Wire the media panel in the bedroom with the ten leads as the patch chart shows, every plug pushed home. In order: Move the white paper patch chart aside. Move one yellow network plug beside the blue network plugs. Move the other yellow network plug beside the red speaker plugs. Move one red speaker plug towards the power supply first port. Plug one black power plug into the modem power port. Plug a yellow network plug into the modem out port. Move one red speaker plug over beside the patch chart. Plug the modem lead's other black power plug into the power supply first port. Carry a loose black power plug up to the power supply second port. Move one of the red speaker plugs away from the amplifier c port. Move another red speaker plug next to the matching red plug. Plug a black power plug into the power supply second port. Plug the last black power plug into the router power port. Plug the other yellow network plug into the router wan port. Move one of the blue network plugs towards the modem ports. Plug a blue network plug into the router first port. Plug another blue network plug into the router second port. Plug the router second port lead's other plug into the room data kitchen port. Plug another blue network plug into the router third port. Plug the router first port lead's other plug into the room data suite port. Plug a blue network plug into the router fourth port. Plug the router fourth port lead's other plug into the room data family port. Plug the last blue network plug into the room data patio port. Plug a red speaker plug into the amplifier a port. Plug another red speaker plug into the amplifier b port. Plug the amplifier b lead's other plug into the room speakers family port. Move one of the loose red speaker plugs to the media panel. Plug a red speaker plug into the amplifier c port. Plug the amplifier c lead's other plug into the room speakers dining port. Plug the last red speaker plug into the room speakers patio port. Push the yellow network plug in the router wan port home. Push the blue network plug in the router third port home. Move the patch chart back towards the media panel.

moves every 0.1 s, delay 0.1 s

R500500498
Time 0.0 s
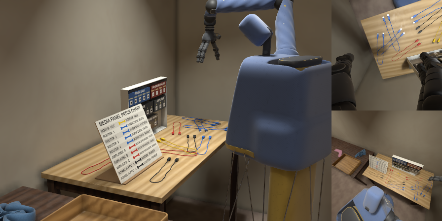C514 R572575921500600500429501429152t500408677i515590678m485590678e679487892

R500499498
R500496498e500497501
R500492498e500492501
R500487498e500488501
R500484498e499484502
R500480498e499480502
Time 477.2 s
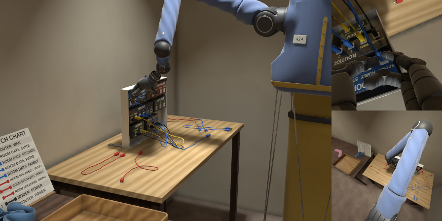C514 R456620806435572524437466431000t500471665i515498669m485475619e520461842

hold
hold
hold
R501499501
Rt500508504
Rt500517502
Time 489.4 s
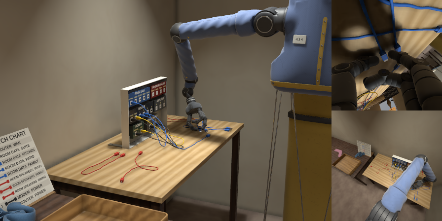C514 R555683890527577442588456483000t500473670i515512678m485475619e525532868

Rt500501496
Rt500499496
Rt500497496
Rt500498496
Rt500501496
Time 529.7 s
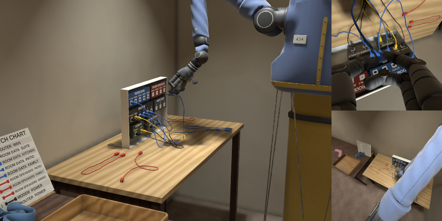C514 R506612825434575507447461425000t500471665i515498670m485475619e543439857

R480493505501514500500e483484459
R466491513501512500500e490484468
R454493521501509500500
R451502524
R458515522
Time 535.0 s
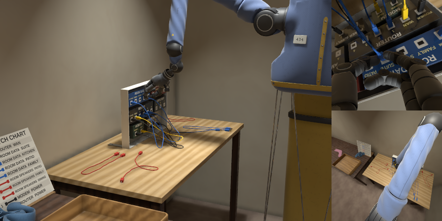C514 R472620840434569531432464436000t500473672i515500671m485475619e528451847

R492500504
R491501504
R490501505
hold
hold
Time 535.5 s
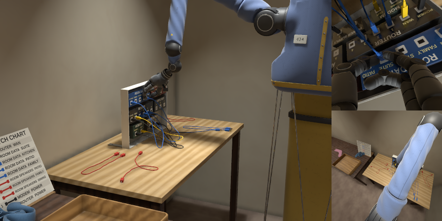C514 R470620841435569531432464436000t500472672i515499670m485475619e528450846

hold
R496500502
R499500501
R501500501
R502500501
hold
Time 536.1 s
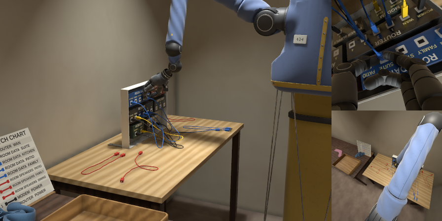C514 R471620841434569531432464436000t500473672i515500670m485475619e528450846

R501500500
hold
hold
Rt500499500i500515508
Rt500499500i500520509
Rt500501500i500525509
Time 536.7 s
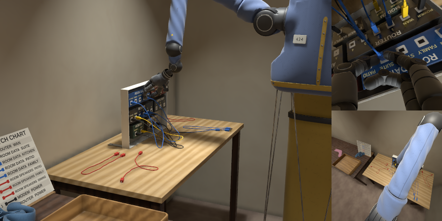C514 R471620841434568531433464436000t500472673i515504674m485475619e528450846

Rt500501500i500513505
Ri500509504
Ri500505504
Ri500502503
Ri500500502
Ri500499501
Ri500498499
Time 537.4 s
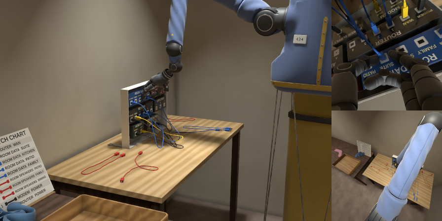C514 R471620841434569530433464435000t500471673i515511678m485475619e528450846

Ri500498498
R500500500500500501500i500499497
R501500500i500501497
Ri500502499
Ri500504502
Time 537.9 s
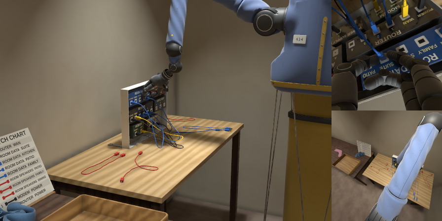C514 R471620841433568530433463435000t500471673i515510675m485475619e528450846

Ri500503503
Ri500502503
Ri500503503
Ri500505504
Ri500507505
Ri500510505
Ri500512504
Ri500514503
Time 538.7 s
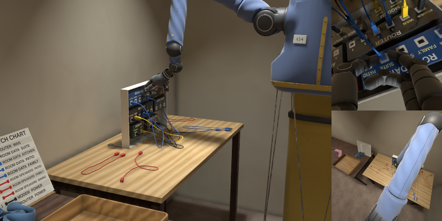C514 R471620841433568530433463435000t500472673i515511679m485475619e528450846

Ri500515502
Ri500516502
Ri500515502
Ri500513503
Ri500510504
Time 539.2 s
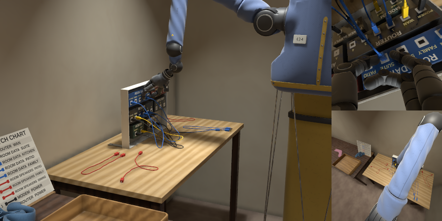C514 R471620841434568530433464435001t500472673i515516677m485475619e528450846

Ri500506505e496499492
Ri500500504e493497485
Ri500497503e492496482
Ri500497502e491498480
Ri500498501e491498481
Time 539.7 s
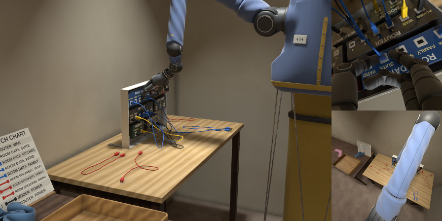C514 R471619841433568530433463435000t500471673i515511679m485475619e526449841

R500501502i500501500e492498481
Ri500505499e492498481
Ri500509498e492499479
Ri500512498e492499479
R501500501i500513499e492499479
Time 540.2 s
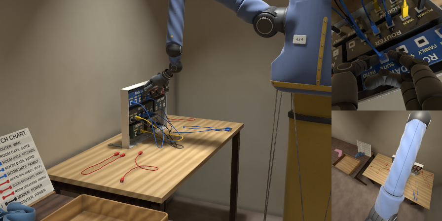C514 R471620841433568530433463435000t500472673i515513676m485475619e521447828

Ri500510502e492499479
R501500501i500506505e492500478
Ri500494503e492501478
R500500502i500488501e492501478
Ri500488501e492502477
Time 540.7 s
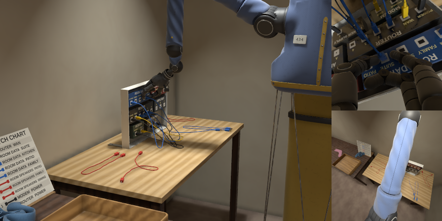C514 R471620841433568530433463435000t500472673i515515678m485475619e518446819

Ri500489501e492502477
Ri500496502e493503477
Ri500505502e493503476
Ri500514501e493504476
Ri500512499e493505476
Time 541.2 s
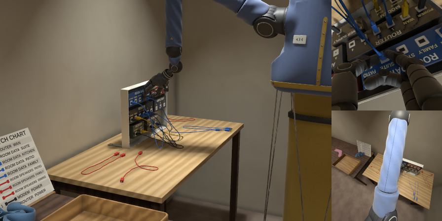C514 R471620841433568530433463435000t500472673i515506678m485475619e514447803

R507500498i500512499e495504481
R518499493i500512498e496502483
R532496487i500506500e497500479
R542491481i500498501e499496479
R548488477i500494502e501494482
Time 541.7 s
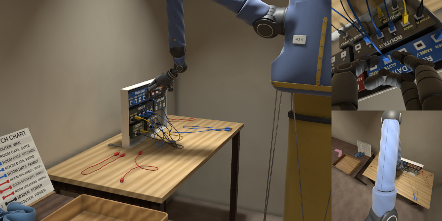C514 R479619837433568530433463435002t500473673i515519677m485475619e512448794

R550486476e502494482
R545487479i500496500e501496478
R537490482e499500475
R526492488500501500500e498504462
R516495495e497511442
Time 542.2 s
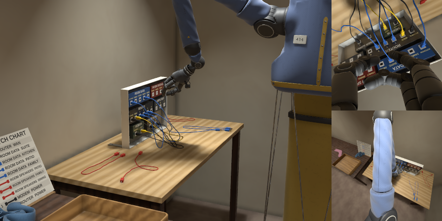C514 R502612826433568530433463436000t500473673i515513678m485475619e512447777

R510498496e497519428
R507500496e499518443
R505500497e501508476
Re501497501
hold
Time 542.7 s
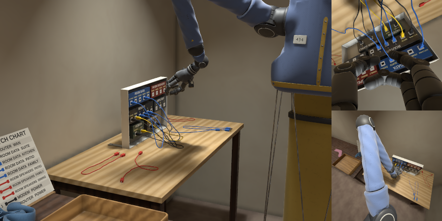C514 R505611824433568531433463436000t500473673i515513678m485475619e511454754

hold
hold
B500500499
B501500492
B504499479
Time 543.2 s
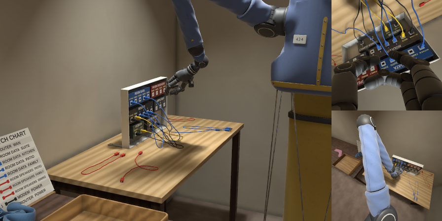C514 R505611825434568531432463436000t500473673i515513678m485475619e511454755

B507497463
B509496449
B511496439
B512496431
B513495427
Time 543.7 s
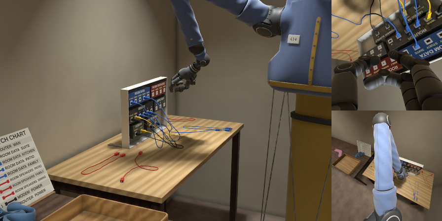C514 R514611853440568541423463448000t500473673i515513678m485475619e509454779

B513495426
B512495430
B511495437
B509496448
B507498461
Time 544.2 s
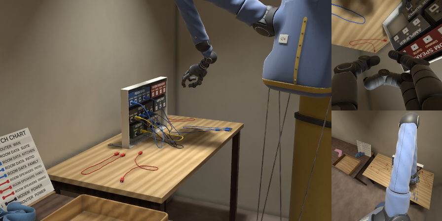C514 R536611891452568555412463469000t500473673i515513678m485475619e513454821

B504499477
hold
hold
hold
hold
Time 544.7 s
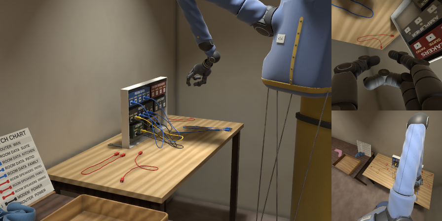C514 R542611898455568558411463474000t500473673i515513678m485475619e516454833

hold
R502500501500498500500e519484534
R502500501500496500500e536475564
R504504500499495501500e544477578
R504505499499496501500e533488557
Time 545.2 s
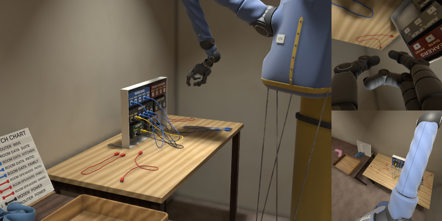C514 R542611899452568555412463470000t500473673i515513678m485475619e527447853

R502503498500498500500e517495527
hold
hold
hold
hold
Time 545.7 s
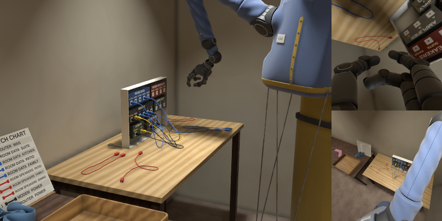C514 R542612898452569554413464468000t500473673i515513678m485475619e530446859

hold
hold
hold
R501500499
hold
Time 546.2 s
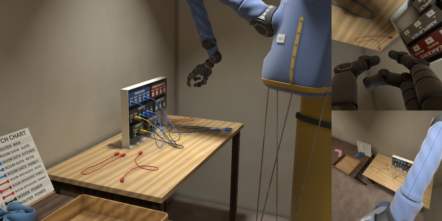C514 R543612899452569554413463468000t500473673i515513678m485475619e530446860

hold
R502500500
hold
hold
B502501499
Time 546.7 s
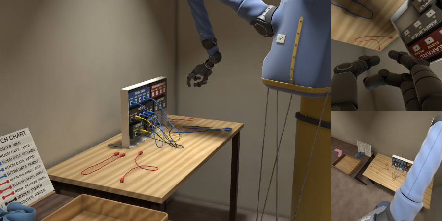C514 R543612899452569554413463468000t500473673i515513678m485475619e531446861

B507505499
B513509500
B518513500
B523518500
B529522500
